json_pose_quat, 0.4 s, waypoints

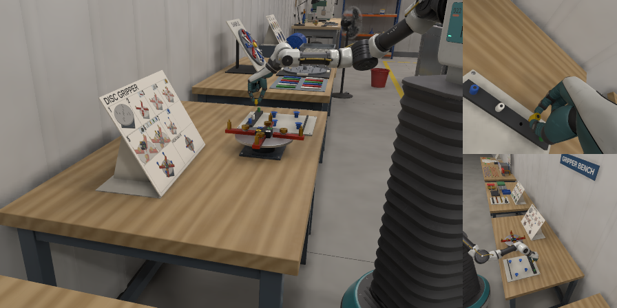R 458 -633 913, 0 -1 -100, 89 -45 1, 2, tips 16 35 124, 16 59 125, 7 45 63, -10 42 56, -22 42 51. Base. Camera 1010 991 1327, -25 -90 -36, -97 26 1
{"arm": {"position": [0.458, -0.633, 0.913], "rotation": [0.003, 0.851, 0.525, 0.000], "gripper": 0.002, "thumb": [0.016, 0.035, 0.124], "index": [0.016, 0.059, 0.125], "middle": [0.007, 0.045, 0.063], "ring": [-0.010, 0.042, 0.056], "little": [-0.022, 0.042, 0.051]}, "base": [0.000, 0.000, 0.000]}

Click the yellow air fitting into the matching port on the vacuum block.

{"arm": {"position": [0.484, -0.551, 0.974], "rotation": [0.005, 0.827, 0.562, 0.003], "gripper": 0.000, "thumb": [0.017, 0.045, 0.121], "index": [0.018, 0.050, 0.122], "middle": [0.007, 0.045, 0.062], "ring": [-0.010, 0.041, 0.057], "little": [-0.021, 0.042, 0.051]}, "base": [0.000, 0.000, -0.001]}
